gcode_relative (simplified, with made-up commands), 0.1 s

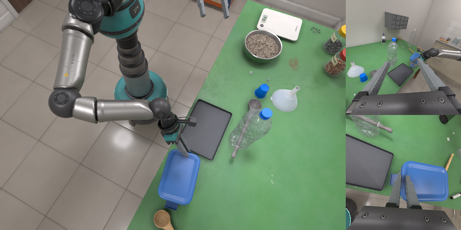R 485 -365 113, 53 -16 -83, 18 -94 30, 11. L 381 30 381, 58 -76 -29, -71 -65 29, 80. Camera 519 -559 908, -17 35 -92, 89 45 1

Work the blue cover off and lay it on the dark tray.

T1 G91 G1 X1.0 Y9.6 Z1.3 A0.2 B0.0 C-0.4 S0.3
